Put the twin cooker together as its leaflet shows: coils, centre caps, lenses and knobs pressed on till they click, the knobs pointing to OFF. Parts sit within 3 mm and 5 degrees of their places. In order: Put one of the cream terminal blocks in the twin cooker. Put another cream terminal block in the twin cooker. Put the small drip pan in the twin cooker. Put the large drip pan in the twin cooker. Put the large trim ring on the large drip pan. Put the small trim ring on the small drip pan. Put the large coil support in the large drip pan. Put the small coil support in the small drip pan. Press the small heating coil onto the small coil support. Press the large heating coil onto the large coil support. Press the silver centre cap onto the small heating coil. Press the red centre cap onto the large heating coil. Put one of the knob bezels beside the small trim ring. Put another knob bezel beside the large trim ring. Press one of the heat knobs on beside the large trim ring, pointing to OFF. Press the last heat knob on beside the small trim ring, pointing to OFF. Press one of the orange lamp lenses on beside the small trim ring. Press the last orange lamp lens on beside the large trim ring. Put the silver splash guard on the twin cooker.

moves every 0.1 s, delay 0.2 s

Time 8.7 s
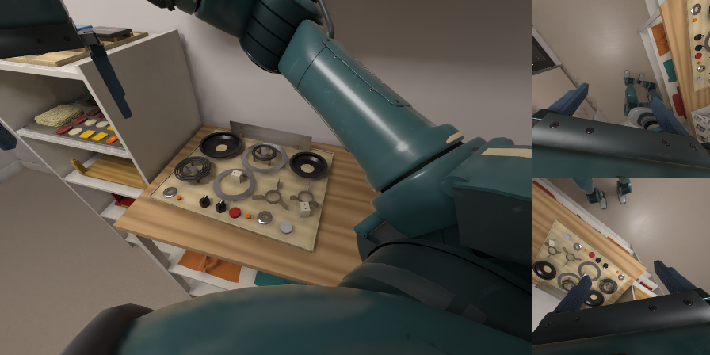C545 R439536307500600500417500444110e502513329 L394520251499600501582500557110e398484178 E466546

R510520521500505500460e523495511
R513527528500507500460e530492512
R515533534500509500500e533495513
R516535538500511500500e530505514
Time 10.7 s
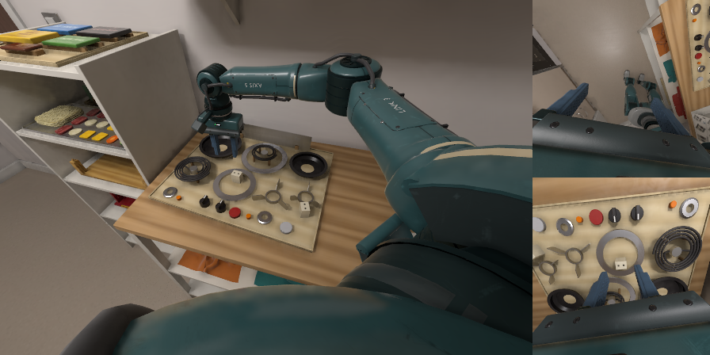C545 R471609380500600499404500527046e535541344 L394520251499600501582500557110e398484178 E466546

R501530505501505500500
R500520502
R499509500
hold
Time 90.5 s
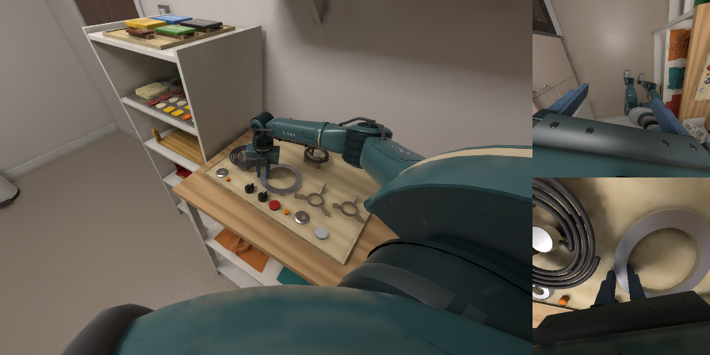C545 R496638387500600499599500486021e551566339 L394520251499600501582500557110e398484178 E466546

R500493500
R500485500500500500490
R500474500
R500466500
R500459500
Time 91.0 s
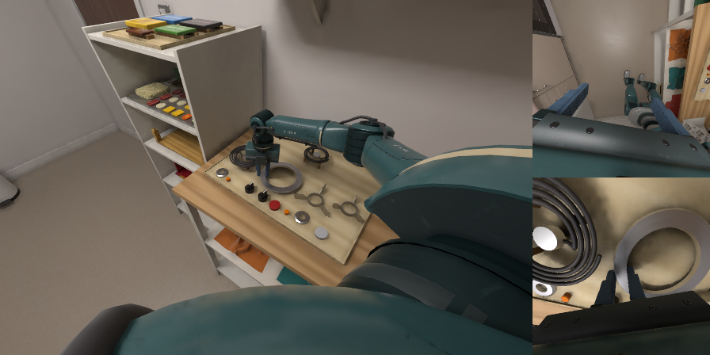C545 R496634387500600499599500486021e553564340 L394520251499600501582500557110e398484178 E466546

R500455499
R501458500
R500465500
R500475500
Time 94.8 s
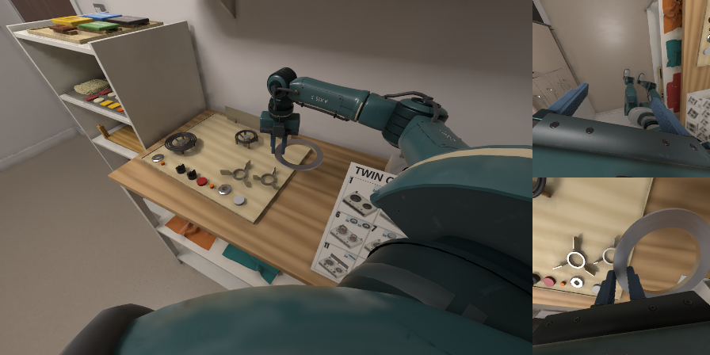C545 R514606381500600500599500487021e574553337 L394520251499600501582500557110e398484178 E466546

R554500484
R554500484500499500500
R554500483500498500500
R554500483
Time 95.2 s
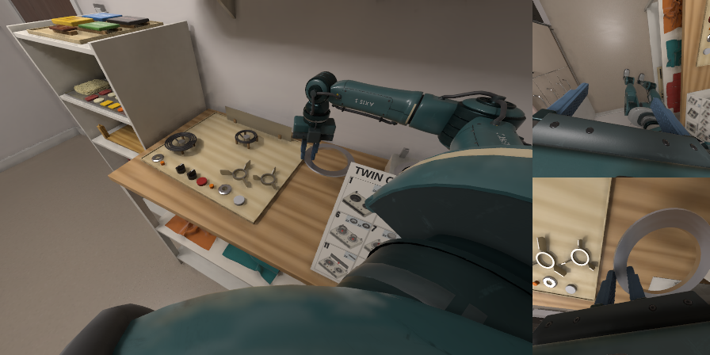C545 R538606374499600500599501489021e594546325 L394520251499600501582500557110e398484178 E466546

R554500484500498499500
R555500484
R554500483499498500500
R554500484
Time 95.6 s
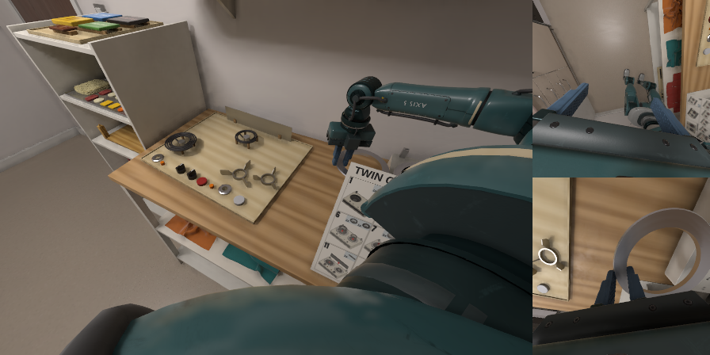C545 R564606366500600500600500492021e607536310 L394520251499600501582500557110e398484178 E466546

R554500484500499500500e514480468
R555500484500498499500e513483466
R555500483
R554500484500499499500
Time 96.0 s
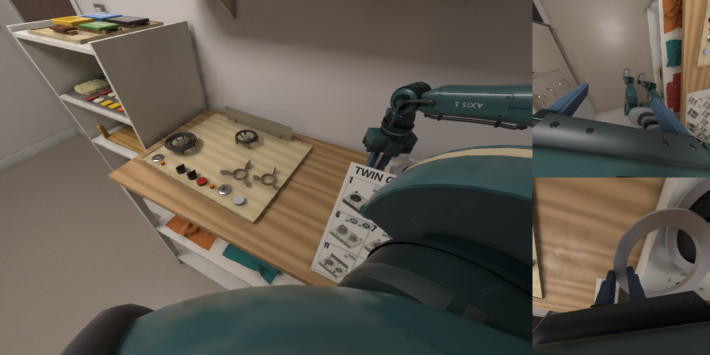C545 R587606359499600499600500495021e614526296 L394520251499600501582500557110e398484178 E466546

R554500484500498499500
R554500484500498500500
R554500484500498500500e504496479
R555499484e504500481
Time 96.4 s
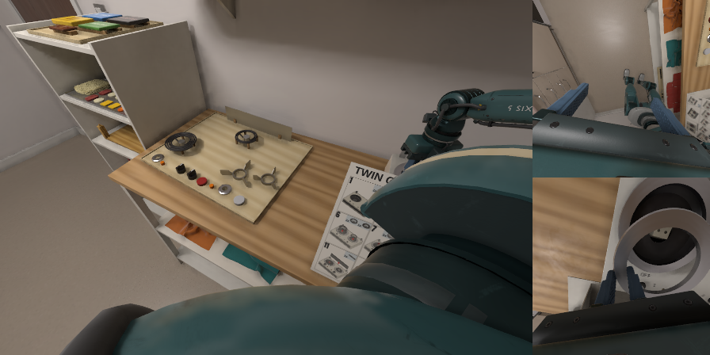C545 R608606352500600499600500497021e616521285 L394520251499600501582500557110e398484178 E466546

R555500483500499499500e503501484
R554500483500498499500
R554500484
R554500484
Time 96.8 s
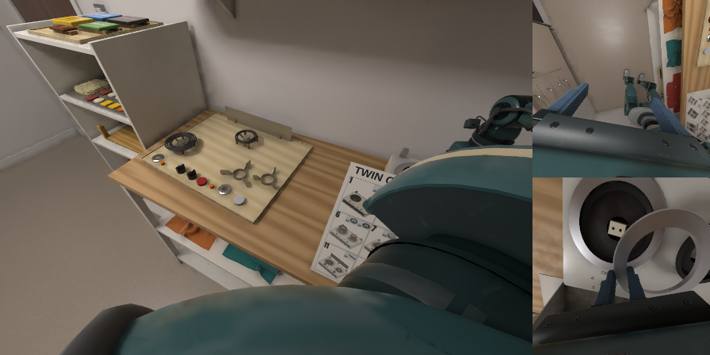C545 R634606344500600499600500500021e617521278 L394520251499600501582500557110e398484178 E466546

R553502484500499500500
R543512487500498499500
R531523491
R516524496e502518508
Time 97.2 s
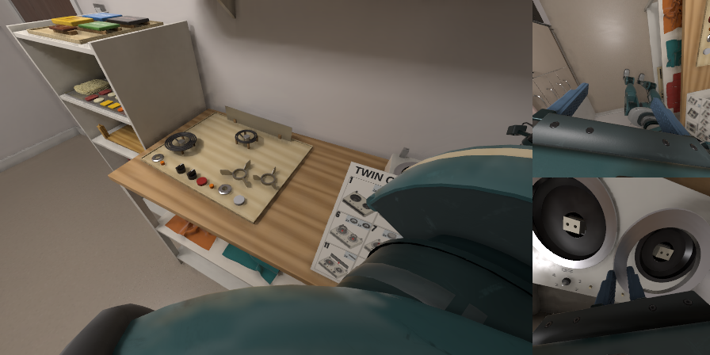C545 R653608338499600499600501501021e618525279 L394520251499600501582500557110e398484178 E466546

R506518499
R500510500
R500503500
hold
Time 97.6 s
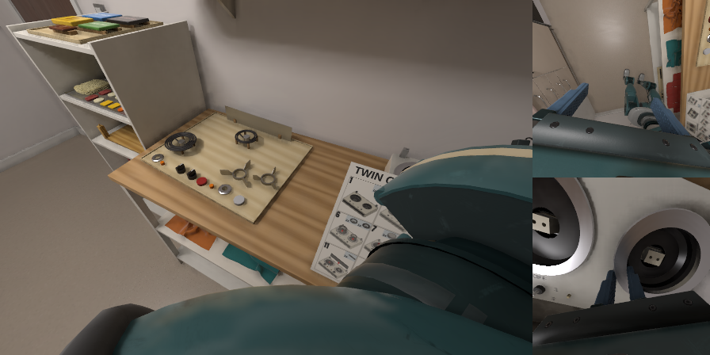C545 R657617337500600499600500502021e618531281 L394520251499600501582500557110e398484178 E466546

hold
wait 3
R500504500500500501500
R500508499
R500507500
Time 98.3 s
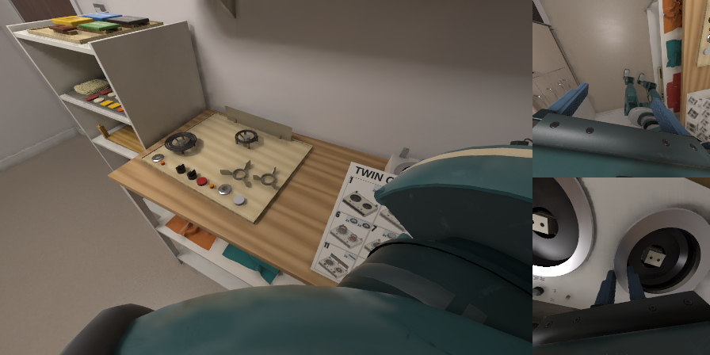C545 R657617337500600499600500502021e618531282 L394520251499600501582500557110e398484178 E466546

hold
hold
hold
hold
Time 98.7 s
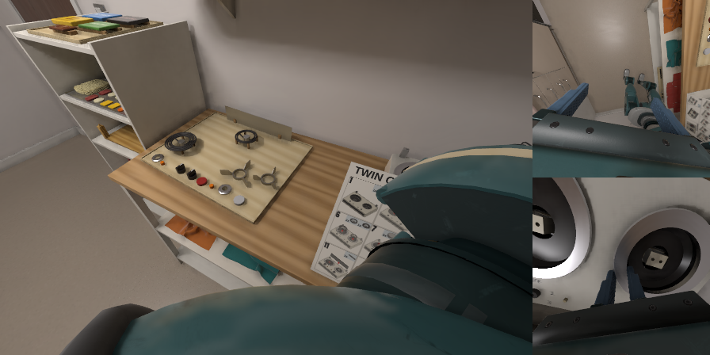C545 R657619337499600499600501502021e618532282 L394520251499600501582500557110e398484178 E466546

hold
R501501499
R501503499
R500505500
R500505501
R500504500
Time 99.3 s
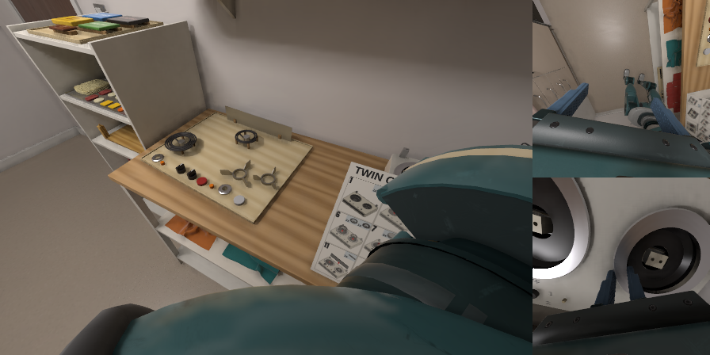C545 R657620337499600499600501502021e618533283 L394520251499600501582500557110e398484178 E466546

R500504499
hold
hold
hold
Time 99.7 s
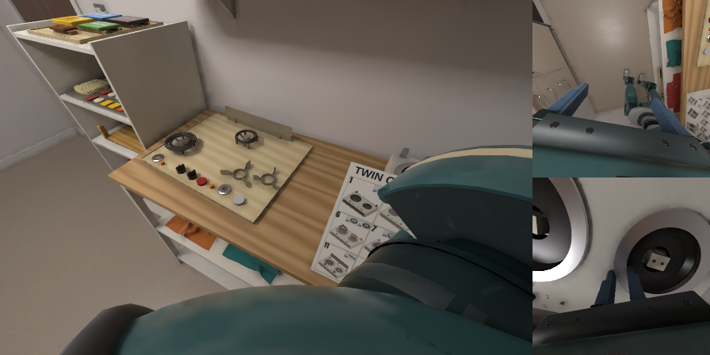C545 R658622337499600499600501502021e618533283 L394520251499600501582500557110e398484178 E466546

R500501500500500500514
R500501500500500500511
hold
R500500501
R500495501
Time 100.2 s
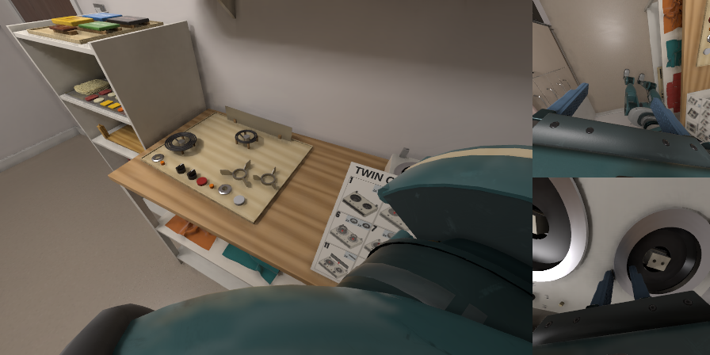C545 R658622337499600499600501502032e618533283 L394520251499600501582500557110e398484178 E466546

R500487500
R496478500
R488469503500499500500
R486473504
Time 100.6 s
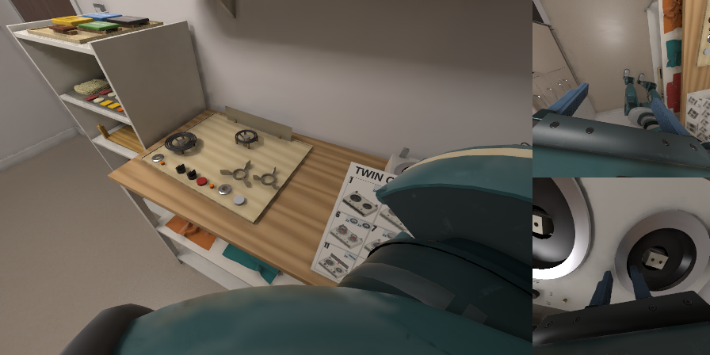C545 R657616337499600499600501502032e618530281 L394520251499600501582500557110e398484178 E466546

R492486502
hold
hold
hold
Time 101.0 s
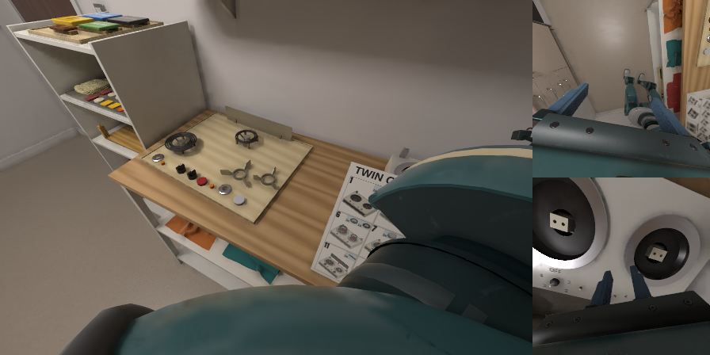C545 R653609338500600499600500503032e618526279 L394520251499600501582500557110e398484178 E466546

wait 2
R500501500
R499501500
hold
R500500500
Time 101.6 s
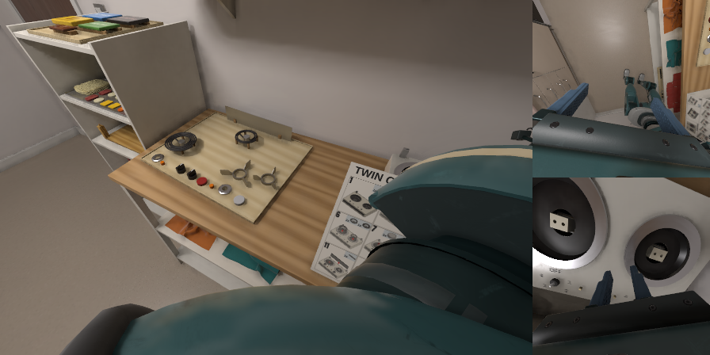C545 R653609338499600499600501503032e618526279 L394520251499600501582500557110e398484178 E466546

hold
hold
Re502509495
Re504517492
Re504519492
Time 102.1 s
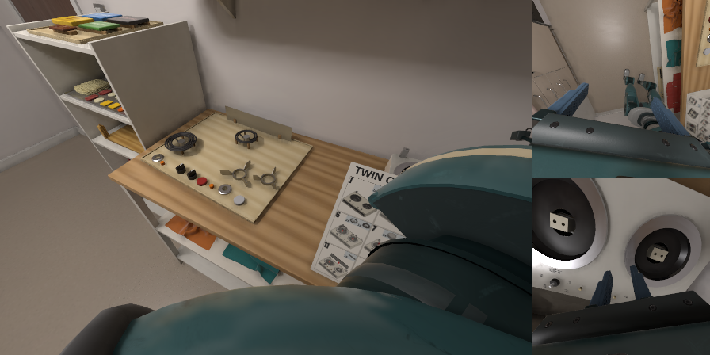C545 R653610338499600499600501503032e619527278 L394520251499600501582500557110e398484178 E466546

R501500500e503520493
Re502520493
Re502520494
Re500521495
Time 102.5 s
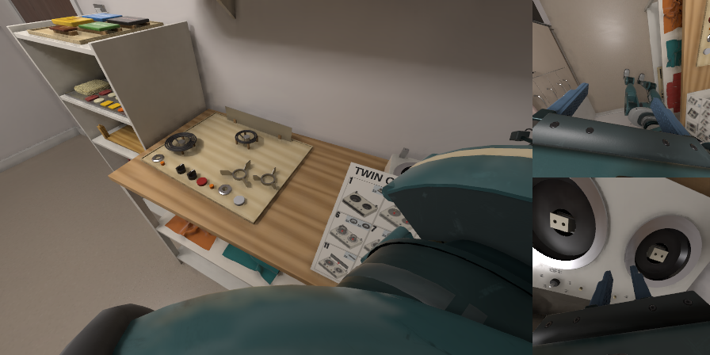C545 R653610338499600499600501503032e620536274 L394520251499600501582500557110e398484178 E466546

Re500522497
R500499500e499521497
Re499516499
R500500500
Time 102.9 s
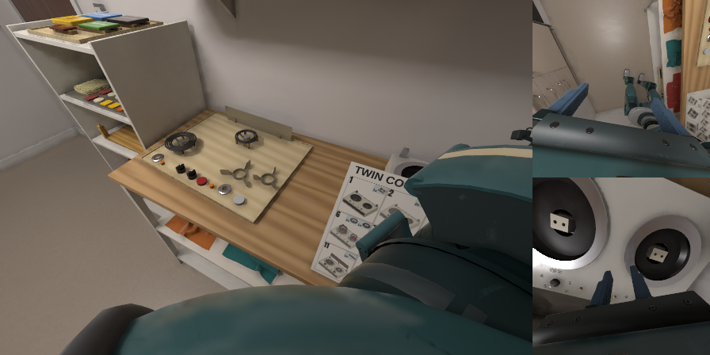C545 R653610338499600500600501503032e620545272 L394520251499600501582500557110e398484178 E466546

hold
hold
hold
R478499506500498500500
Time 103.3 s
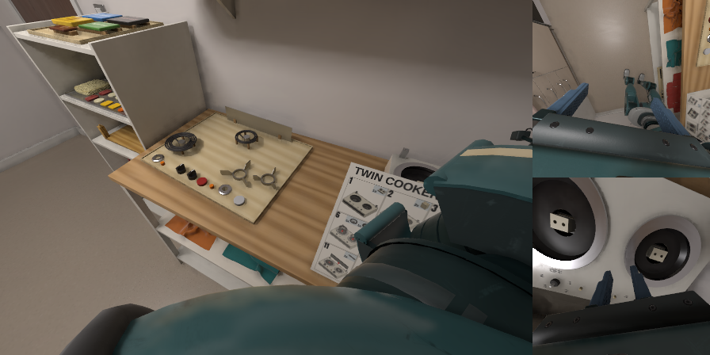C545 R653610338499600499600501503032e619547272 L394520251499600501582500557110e398484178 E466546

R455498513500497500500
R446498515500497500500e500501497
R446499515500497500483
R447500515500497501500
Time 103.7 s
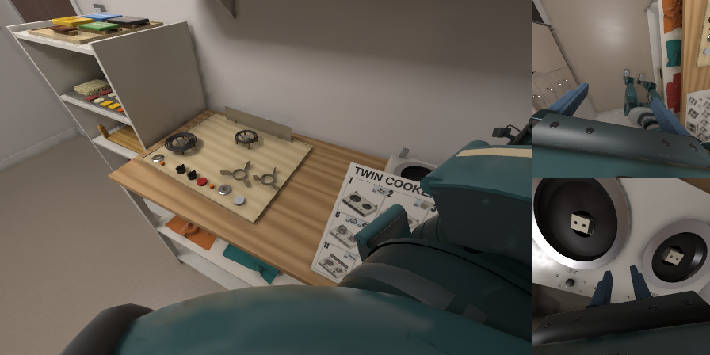C545 R638609343500600499600500506032e620547271 L394520251499600501582500557110e398484178 E466546

R447500515499497501500
R446499515499496500500e499499515
R446499515500496500500e498501517
R447500515500496501500e497500521
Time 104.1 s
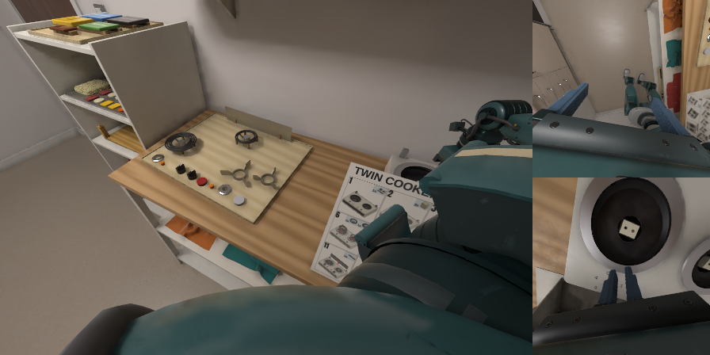C545 R615609349500600499599500511015e619545276 L394520251499600501582500557110e398484178 E466546

R448500516500496501500e495497527
R447500515500496500500e493499530
R446499516500496500500
R448500515500496500500
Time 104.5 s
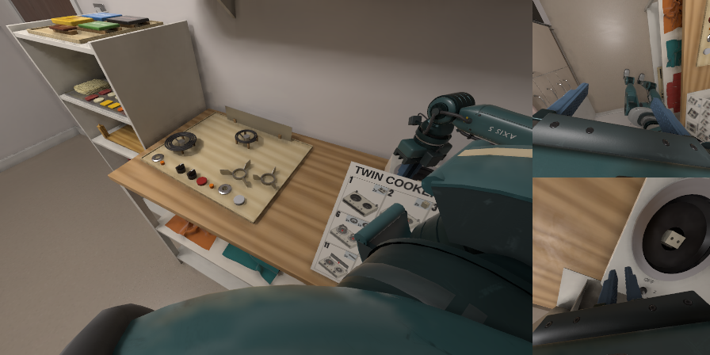C545 R592609356500600499598500517015e617545287 L394520251499600501582500557110e398484178 E466546

R447500515500495501500
R446500515500495501500
R447500514500496500500
R447500513501496500500
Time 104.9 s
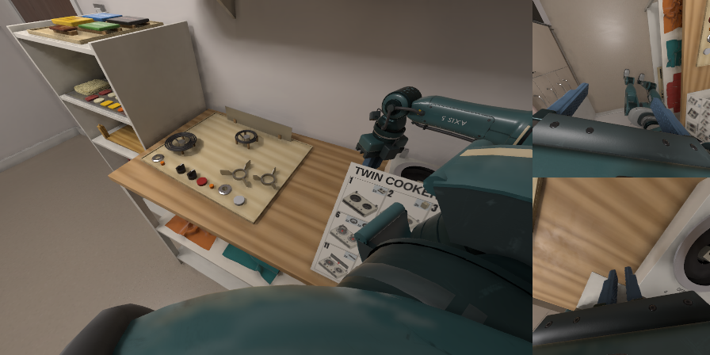C545 R566609364500600499597500525015e611542303 L394520251499600501582500557110e398484178 E466546

R446500513501495501500
R447500513500495501500
R447499513500496500500
R446499512500496500500e462492534
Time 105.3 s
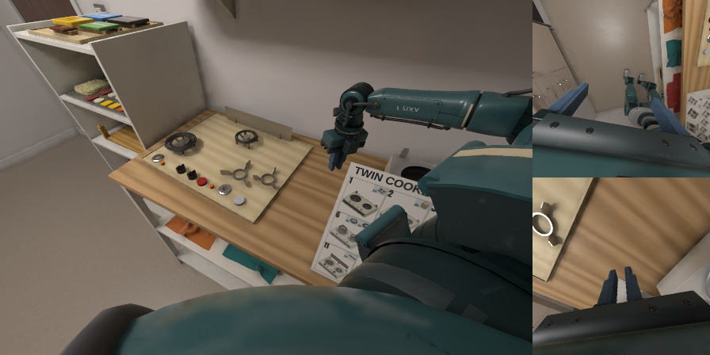C545 R546609369500600499595500530015e600538320 L394520251499600501582500557110e398484178 E466546

R446500511500496500500e459490532
R447499510501496500500
R446499510501496501500
R446500509500496501500
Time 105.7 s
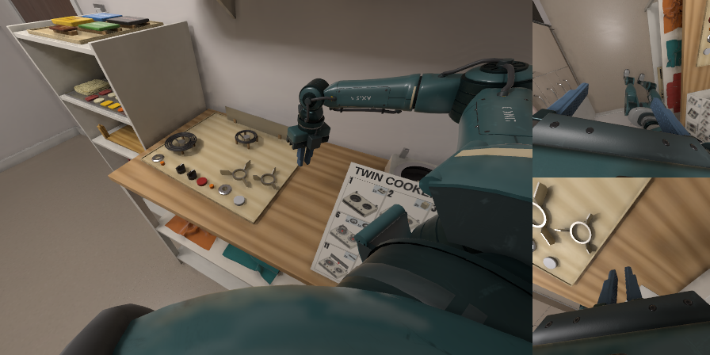C545 R522609374501600499593500536015e582535334 L394520251499600501582500557110e398484178 E466546

R445500509500496500500
R446501509500497500500
R446503509501497500500
R451513508501497500500
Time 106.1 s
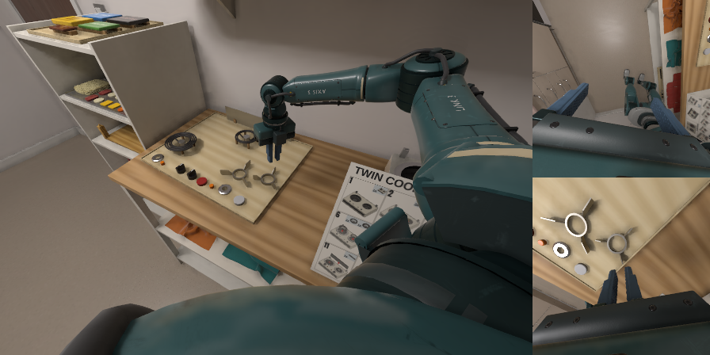C545 R496609378500600499591500541015e561535342 L394520251499600501582500557110e398484178 E466546

R456525507500497501500
R469534505500497501500
R484537503
R494531502501499500500
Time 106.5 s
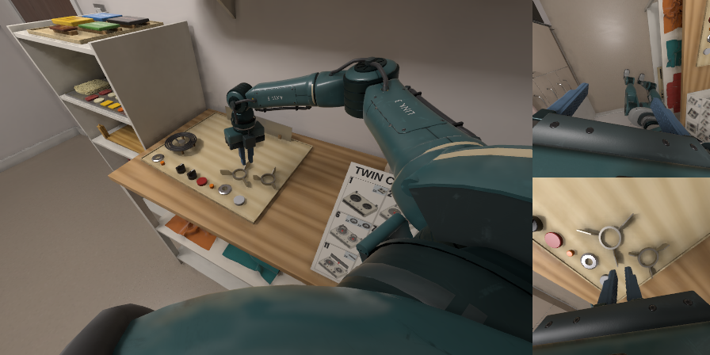C545 R480620381500600499589500545015e542541345 L394520251499600501582500557110e398484178 E466546

R498521501501499500500
R500510501
hold
hold
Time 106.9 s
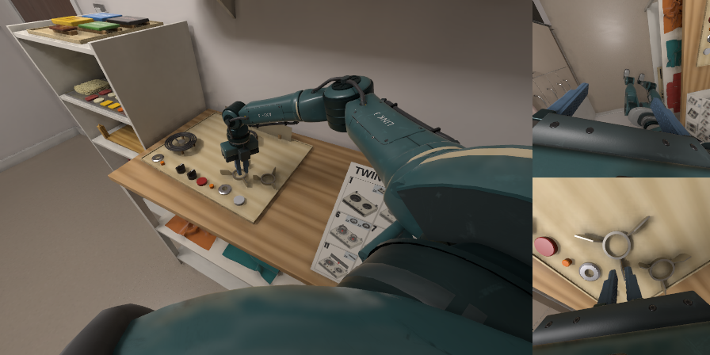C545 R478628381500600499589500546015e537546344 L394520251499600501582500557110e398484178 E466546

hold
hold
R500500500
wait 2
R500505500
R500510499
R500514499
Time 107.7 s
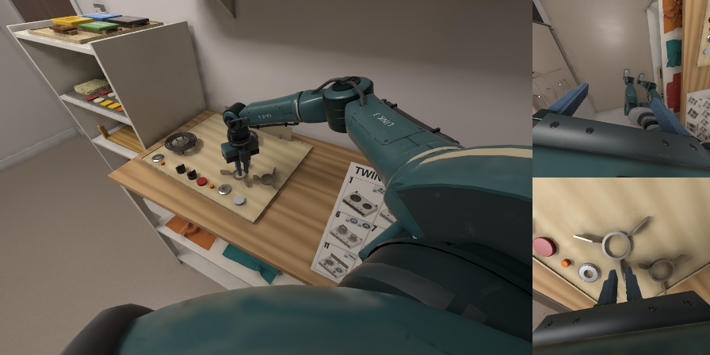C545 R478629381500600500589500546015e537547344 L394520251499600501582500557110e398484178 E466546

R500515500
R500514500500500501500
R500510500
hold
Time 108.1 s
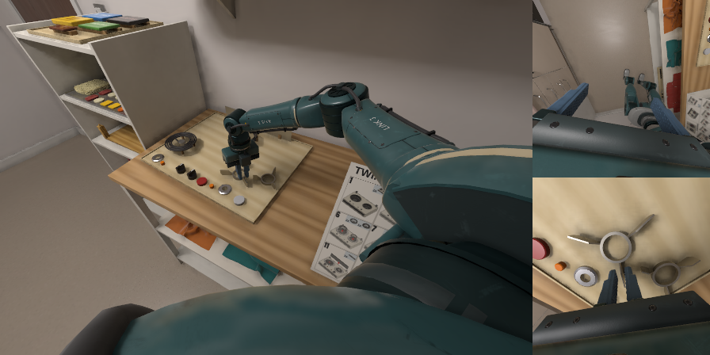C545 R479635381500600500589500546015e536550344 L394520251499600501582500557110e398484178 E466546

hold
R500500500500500500486
hold
hold
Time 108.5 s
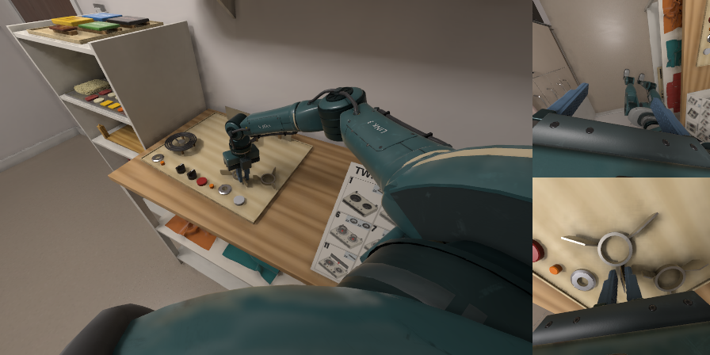C545 R479636381499600500589501546015e536551343 L394520251499600501582500557110e398484178 E466546

hold
hold
hold
R500492500
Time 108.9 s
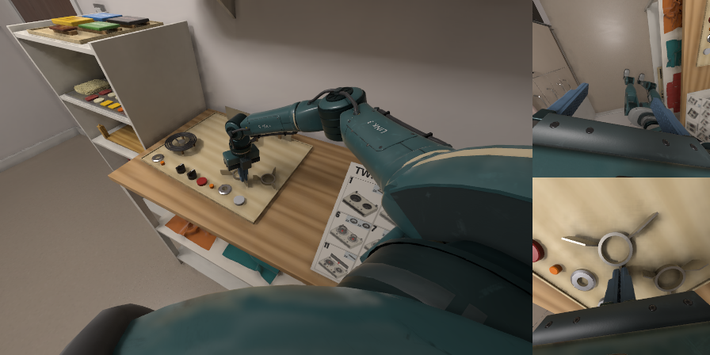C545 R479636381500600500589500546002e536551343 L394520251499600501582500557110e398484178 E466546

R500482500
R501468500e508479503
R504459499
R512454498
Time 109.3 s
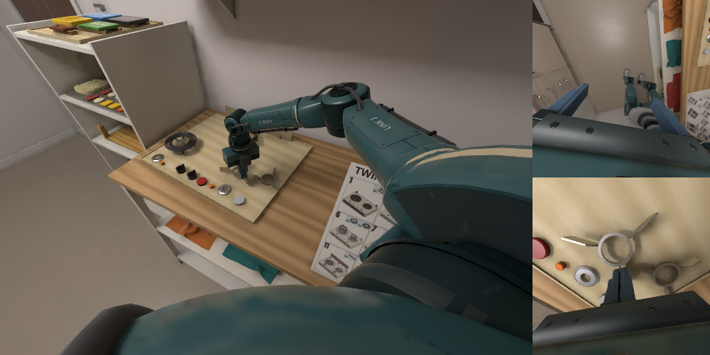C545 R479627381499600500589501546002e538546344 L394520251499600501582500557110e398484178 E466546

R523454496
R536463494500499500500
R546475492
R552487492
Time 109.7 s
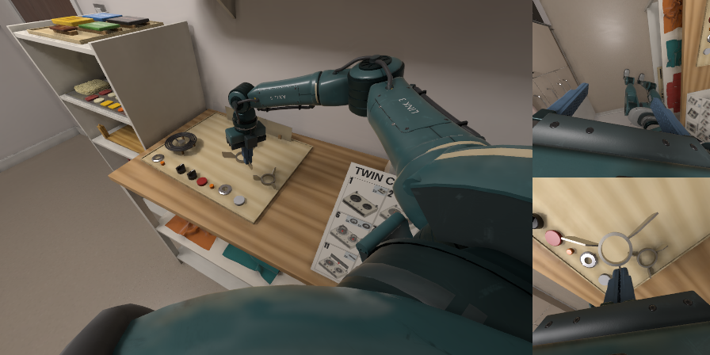C545 R488611379499600500588501547002e552536344 L394520251499600501582500557110e398484178 E466546

R554495492
R555500491500499499500
R555500491
R554500491
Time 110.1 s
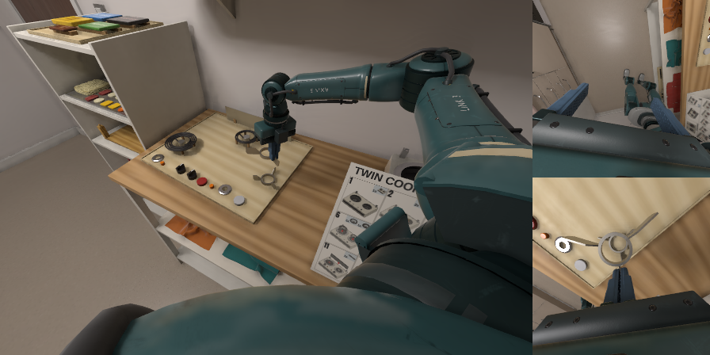C545 R511607375499600501588500548002e574535338 L394520251499600501582500557110e398484178 E466546

R555500491
R554500491499499500500
R554500491
R554500491500499499500
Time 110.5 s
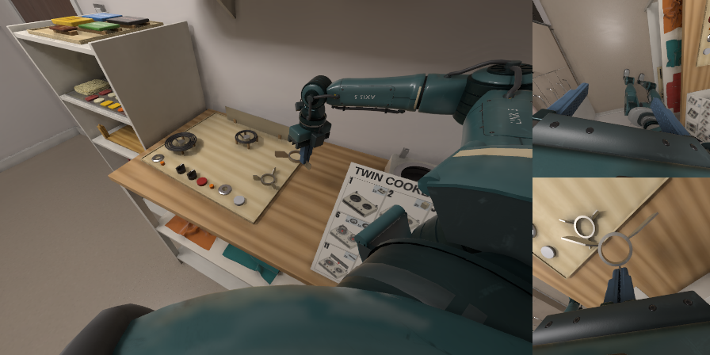C545 R537607371499600500587501549002e593537326 L394520251499600501582500557110e398484178 E466546

R554500491
R554500492
R555501492500499500500e524510463
R555501491e521512464
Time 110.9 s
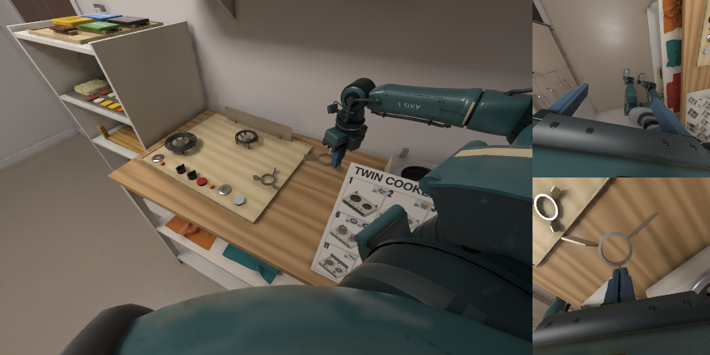C545 R561607367500600500587500549002e606540311 L394520251499600501582500557110e398484178 E466546

R554500491
R554500491
R555500491
R554500491500499499500
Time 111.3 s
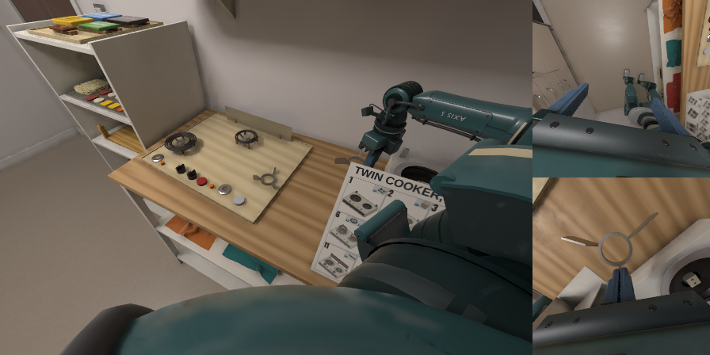C545 R585607363500600500587500550002e614544296 L394520251499600501582500557110e398484178 E466546

R554500491e507506476
R554499492e505508479
R554500492
R555500491501499500500
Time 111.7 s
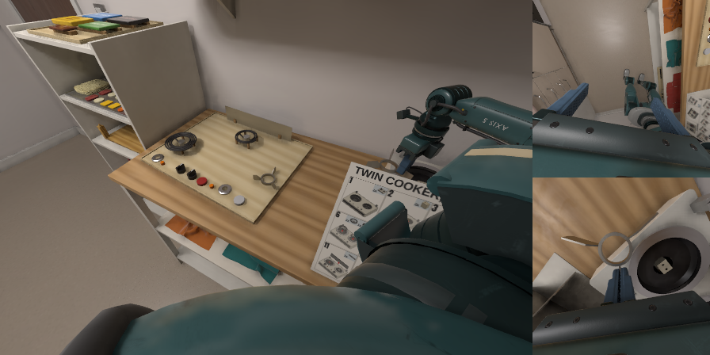C545 R605607359500600500586500551002e617546286 L394520251499600501582500557110e398484178 E466546

R553501491
R545507493
R535514495e500503501
R520517497e499506500
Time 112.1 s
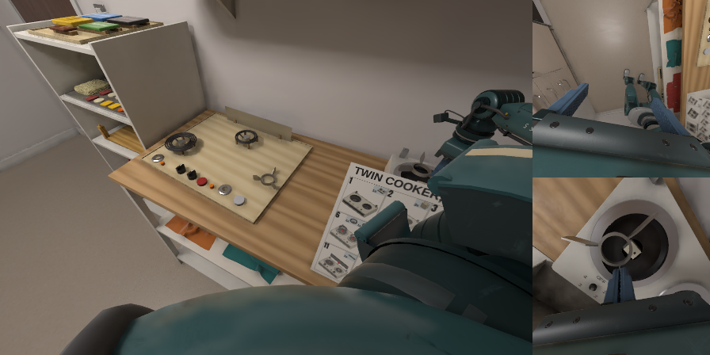C545 R629609355500600501586500552002e618546281 L394520251499600501582500557110e398484178 E466546

R507515499
R501509500
hold
hold
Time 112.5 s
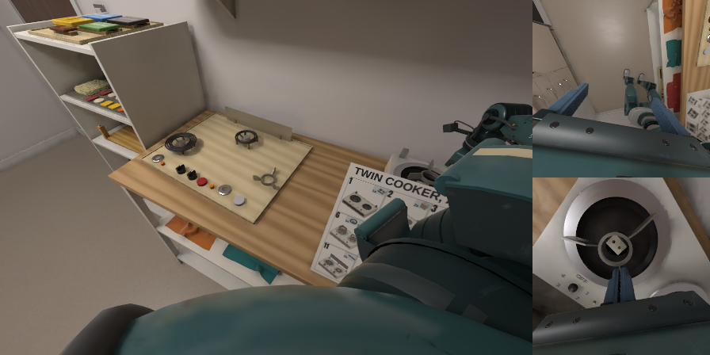C545 R632615355500600501586500552002e618548282 L394520251499600501582500557110e398484178 E466546

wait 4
R500503500
R500505500499500499500
R499506501
R500505501
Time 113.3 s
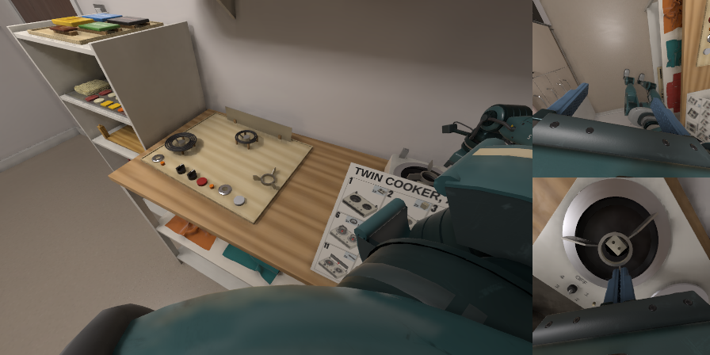C545 R632616355500600501586499552002e618548282 L394520251499600501582500557110e398484178 E466546

R500503500
hold
hold
hold
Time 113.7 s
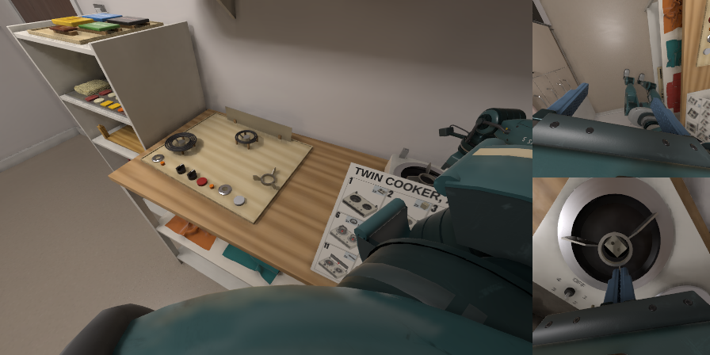C545 R632618355501600500586499552002e618548283 L394520251499600501582500557110e398484178 E466546

R500501501
R500504501
R500505501
R500505500
R500506500
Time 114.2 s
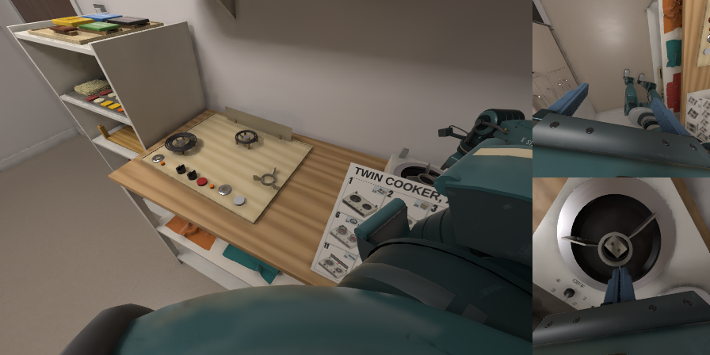C545 R632619355501600500586499552002e618548283 L394520251499600501582500557110e398484178 E466546

R500506500
R500505500
R500505500
R500505500
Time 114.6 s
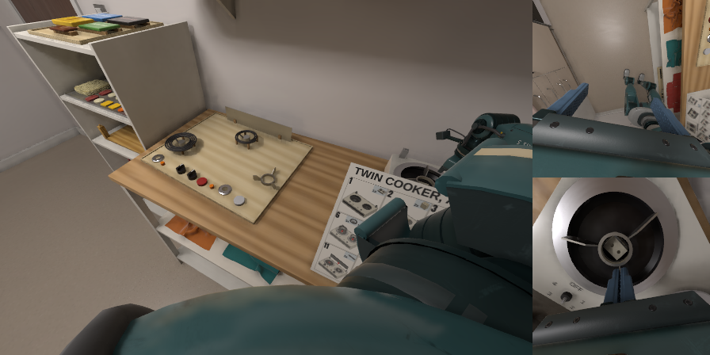C545 R632621355501600500586499552002e618549284 L394520251499600501582500557110e398484178 E466546

R499505500
R499506500
R500506500
R501504500
